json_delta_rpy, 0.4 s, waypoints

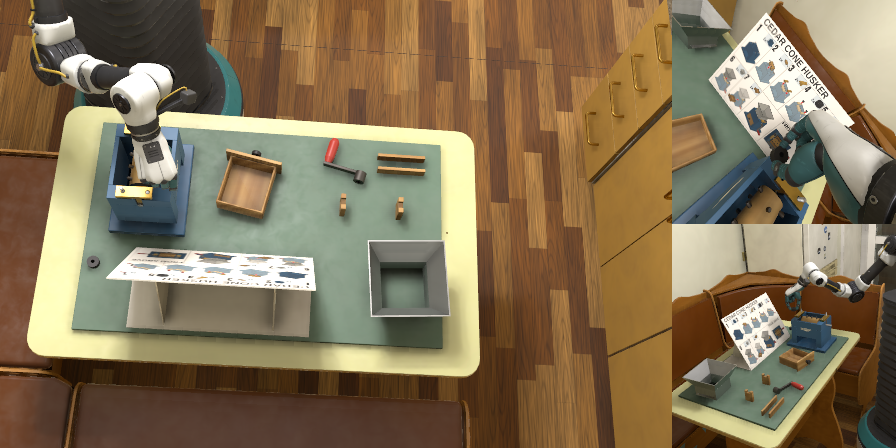R 491 -430 251, -1 2 -100, 79 -61 -2, 11, tips 15 27 124, 15 63 125, 7 44 63, -10 42 56, -22 41 51. Base. Camera 1053 -860 1817, -13 33 -94, 84 54 8

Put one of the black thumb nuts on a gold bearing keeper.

{"arm": {"position": {"x": 0.8, "y": 0.2, "z": -0.3}, "rotation": {"roll": 0.0, "pitch": 0.1, "yaw": 0.0}, "grip": 0.00, "thumb": {"thumb_x": 0.9, "thumb_y": 12.0, "thumb_z": -3.3}, "index": {"index_x": 2.0, "index_y": -12.9, "index_z": -3.9}, "middle": {"middle_x": -0.1, "middle_y": 0.0, "middle_z": -0.1}, "ring": {"ring_x": -0.1, "ring_y": -0.5, "ring_z": 0.2}, "little": {"little_x": 0.4, "little_y": 0.0, "little_z": -0.1}}, "base": {"forward": -48.3, "left": -33.2, "turn_left": -0.1}}
